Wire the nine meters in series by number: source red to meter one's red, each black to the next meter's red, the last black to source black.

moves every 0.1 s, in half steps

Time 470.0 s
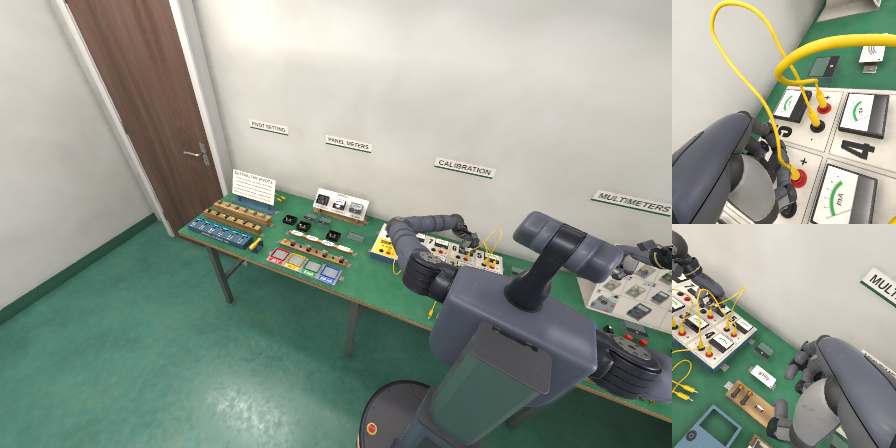C540 R724668400479598505521500598013t517527607i517567608m506543574r490540566l478540559e745666309 L670742488508598481407501464000t517464606i520447608m507455562r490458556l478458551e570682463

L498536493
L498540493
L500542494
hold
hold
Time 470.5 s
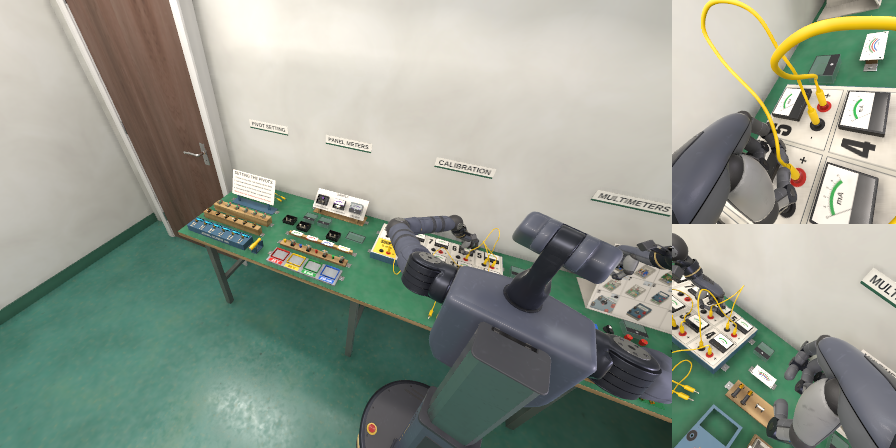C540 R724668400480598505521500598013t517527607i517567608m506543574r490540566l478540559e745666309 L670743488509598481407501464000t517464605i520447607m507455562r490457556l478458551e570683462

L500534492
hold
hold
L500518497
L501504499t501490498
L501502499t502497505i499502504m500501503r500501502l500501501
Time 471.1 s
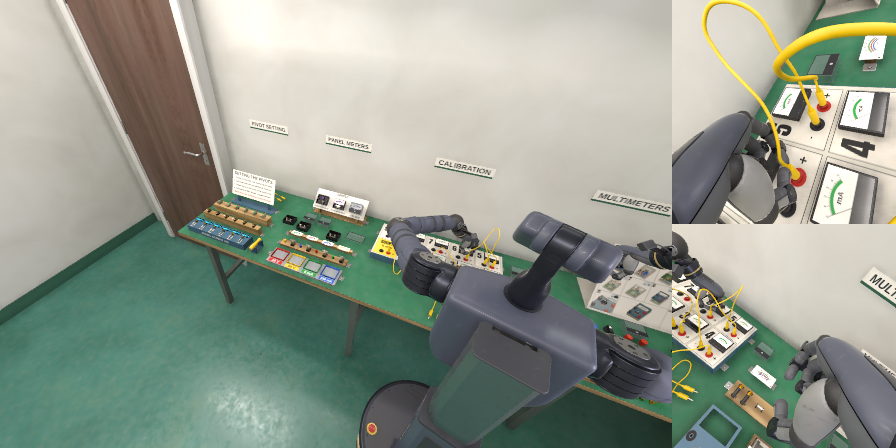C540 R724668400479598504521500598013t517527607i517567608m506543574r490540566l478540559e745666309 L670742488507598481407500464000t517464606i520448608m507455562r490457556l478458551e570682463

L501502499t502515515i497481515m500502507r500501503l501502505
L501502499t498529517i496464516m500500508r500502508l501502507
L500506497t498533514i496466512m500499507r500501505l501502506
L500494508t498521505i497477503m500500506l500501504
L495484517t499510501r500500502
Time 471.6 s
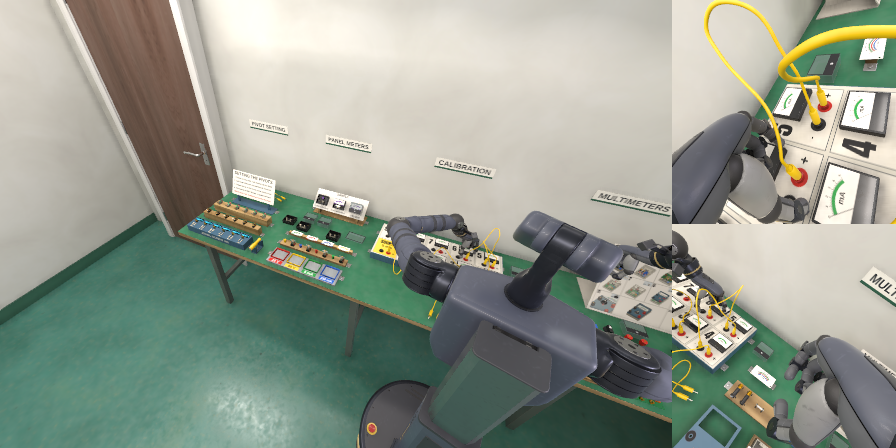C540 R725668400479598504521500598013t517527607i517567608m506543574r490540566l478540559e745666309 L670742489507598480407499464048t515496624i515411625m507456573r490459563l478461558e570682463

L490466526t500503500l500500502
L486448530i500499500r500500502
L487426529r500500502e491462510
L491412524e491456510
L494408519r500501501e495458509
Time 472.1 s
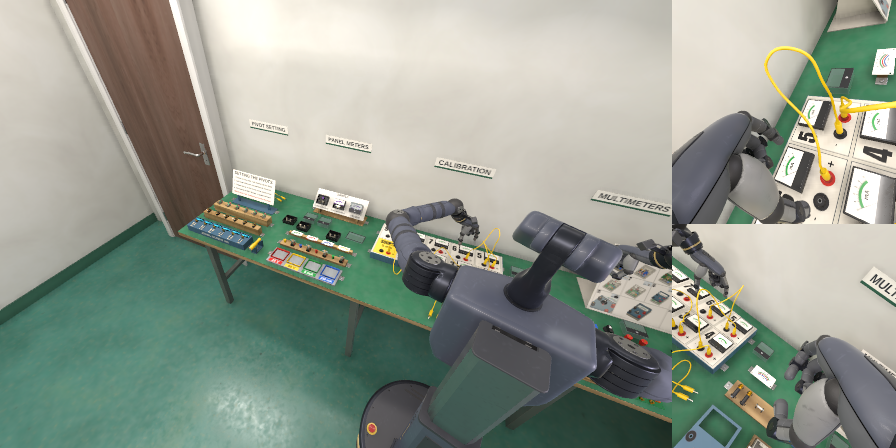C540 R724668400479598504521500598013t517527607i517567608m506543574r490540566l478540559e745666309 L667724496507598480407500464050t515498624i515408625m507457574r490459566l478461560e568675465

L493418513e495464506
L495438509
L499458504
L501472501
L501478501
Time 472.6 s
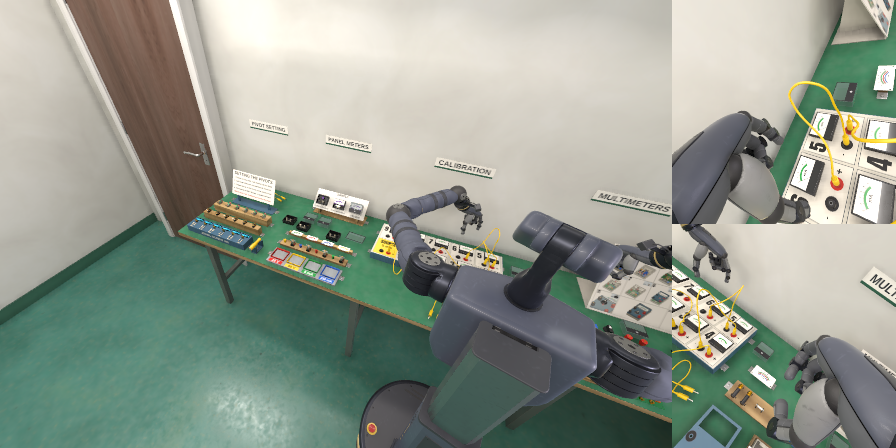C540 R724668400479598504521500598013t517527607i517567608m506543574r490540566l478540559e745666309 L666711498507598480407499464050t515498624i515408625m507457574r490460566l478461560e568668466

L500478500
L500478500
L499478499
L500480500
L500478500
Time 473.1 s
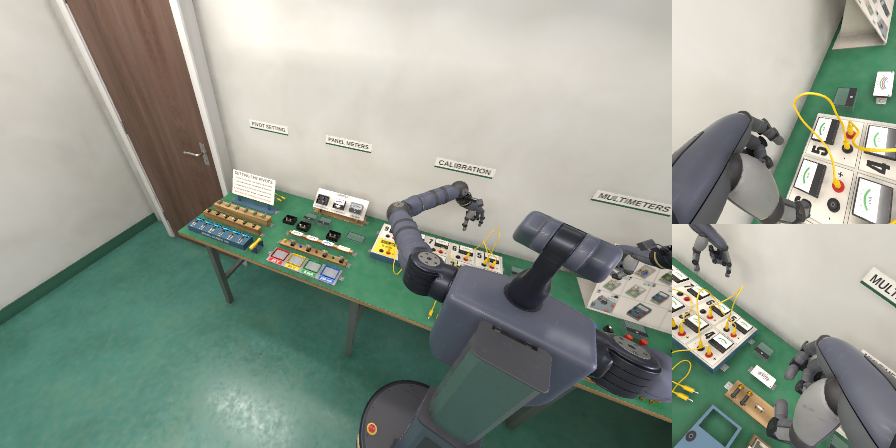C540 R724668400479598504521500598013t517527607i517567608m506543574r490540566l478540559e745666309 L666705498507598480407499464050t515498624i515408625m507457574r490460566l478461560e568666466

L500478500
L500478500
L499478499
L493472496500498500500
L484464491500494500500
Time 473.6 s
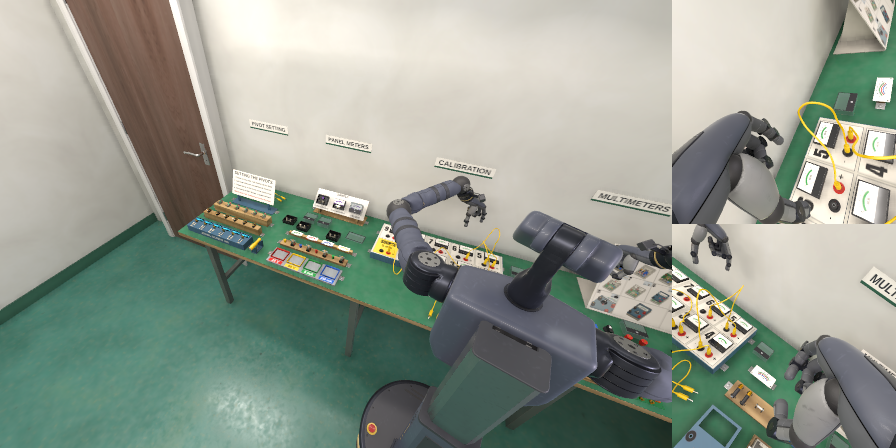C540 R724668400479598504521500598013t517527607i517567608m506543574r490540566l478540559e745666309 L665698497507598481407499463050t515498624i515408625m507457574r490460566l478461560e568664466

L469452480500490500500e456476498
L452442469501486499500t500499499i500504496e440466497
L439436460501486499500t501493494i501513483
L429440454500488500500t501488485i501513483
L421448450499490501500t500489484i501510487
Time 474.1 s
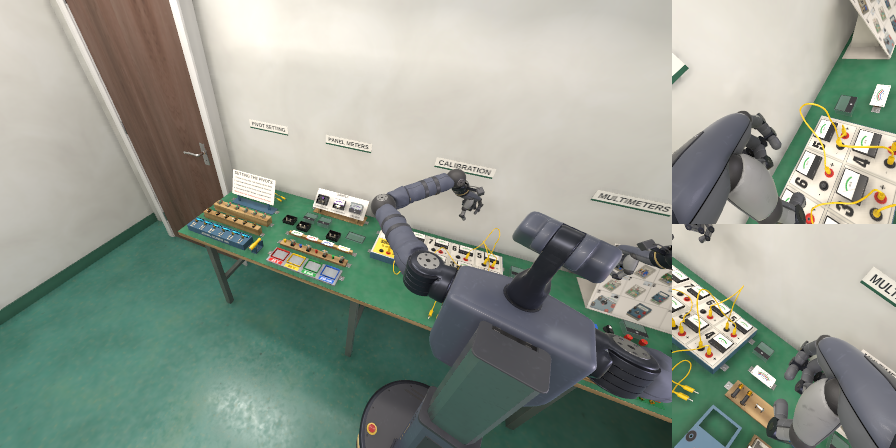C540 R724668400479598504521500598013t517527607i517567608m506543574r490540566l478540559e745666310 L651683487510598483412501452033t516487615i516422609m507457574r490460566l478461560e552657465

L418454447497492500500t500490488i501509496
L417456446497492500500t500489495i501511500
L417458446499492501500t501490498i501505500
L420458448500494500500t501491499i500505500
L429460454500496500500t500502499i500502499l501500499
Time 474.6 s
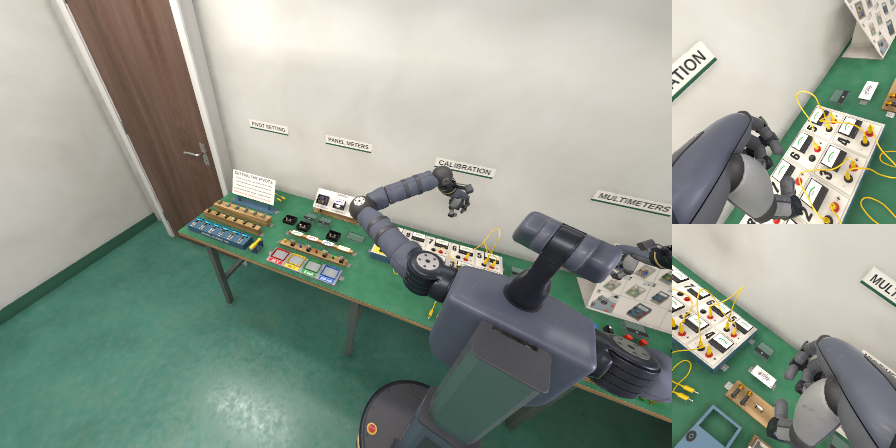C540 R724668400479598504521500598013t517527607i517567608m506543574r490540566l478540559e745666310 L631673475512598483416501446015t517475606i517432608m507457574r490460566l478461560e530654456

L445470466499496501500t500504500l501500500
L464480477t501500500i500501500
L483492489t500497500
L496498496t500496500
Lt500499500i501502500
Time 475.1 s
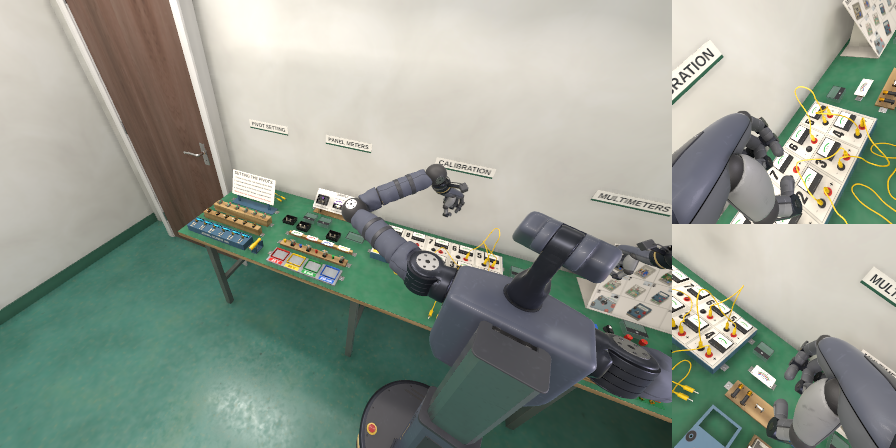C540 R724668400479598504521500598013t517527607i517567608m506543574r490540566l478540559e745666310 L622668469512598483417500445014t517474606i517434608m507457574r490460566l479461560e523653452

L500500500t500496499i501505498m500500498r500500498l500500498
Lt500499500i500501500m499500500r500500501l500500499
Lt500499500i499499500r500500501l500500501 B500500503
Lm500500501r500500501l500500501 B500500509
B500500516
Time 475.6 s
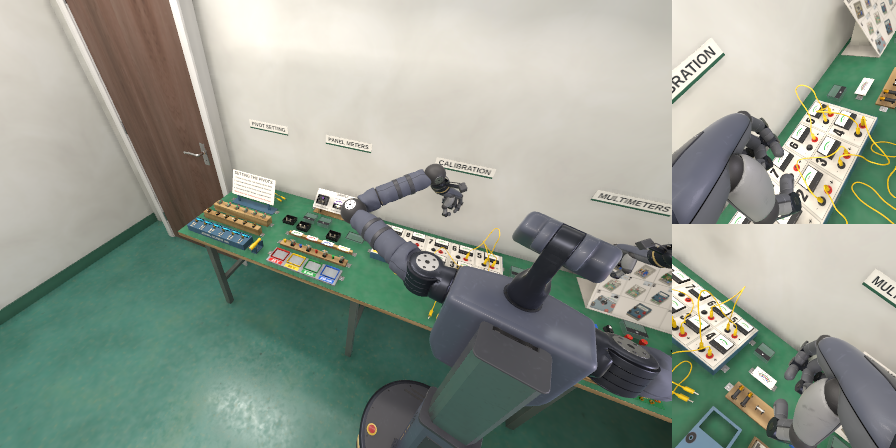C540 R724668401479598504520500598013t517527607i517567608m506543574r490540566l478540559e745666311 L621668469512598483417500444011t517472606i518435607m506457574r490460566l479461560e522653451

B500500522
B500500528
R499500501 B500500534
R499500501 B500500540
L497500500500498500500 B500500546
